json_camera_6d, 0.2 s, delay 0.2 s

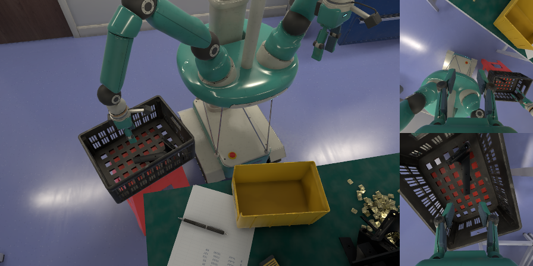R -259 1 1087, 10 52 85, 22 82 -53, 52. L 339 -226 780, 8 65 76, -78 51 -36, 46. Camera 1609, 0 -55 -84
{"right": {"position": [-0.259, 0.001, 1.087], "rotation": [0.971, -0.238, 0.032, 0.218, 0.817, -0.533], "gripper": 0.052}, "left": {"position": [0.339, -0.226, 0.780], "rotation": [0.621, 0.563, -0.545, -0.780, 0.513, -0.359], "gripper": 0.046}}

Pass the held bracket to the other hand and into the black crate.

{"done": true}
